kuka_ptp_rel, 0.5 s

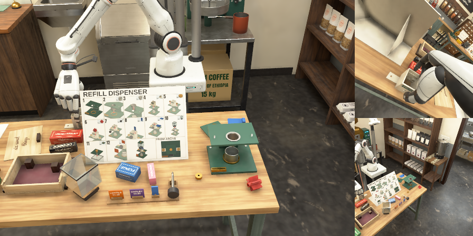R joints 65 20 112 -115 -52 91, 397 -424 83, 0 1 -100, 100 0 0, 60, tips 21 11 176, 21 122 178, 9 62 105, -14 57 94, -30 56 85. Torso joints 531. Base. Camera 1609 -10 940, -80 2 -61, 5 100 -3

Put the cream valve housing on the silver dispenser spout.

GRIP(46.6)
SET_thumb({thumb_x -0.1, thumb_y 10.1, thumb_z 0.0})
SET_index({index_x 0.4, index_y -8.3, index_z 0.0})
